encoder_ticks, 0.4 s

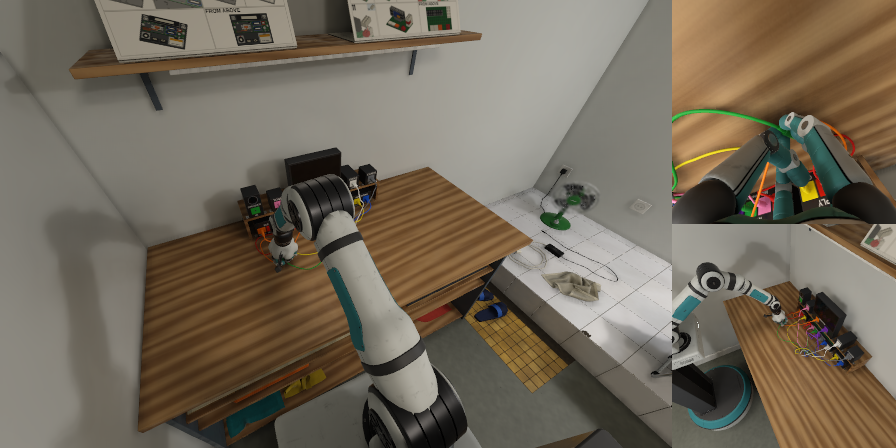R joints -6 51 87 3 28 -6, 711 72 18, 22 4 -97, 96 16 23, 27, tips 0 28 100, 7 -5 147, 10 14 148, -12 15 148, -13 0 149. Torso joints 683. Base. Camera 19 154 835, 67 -30 -68, -41 -91 0
1982,2630,3041,2077,2371,1979,27,0,28,100,7,-5,147,10,14,148,-12,15,148,-13,0,149,683,0,0,2048

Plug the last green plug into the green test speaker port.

1982,2631,3040,2076,2373,1980,31,0,28,98,10,-7,147,11,19,148,-10,20,147,-16,-8,148,683,0,0,2048
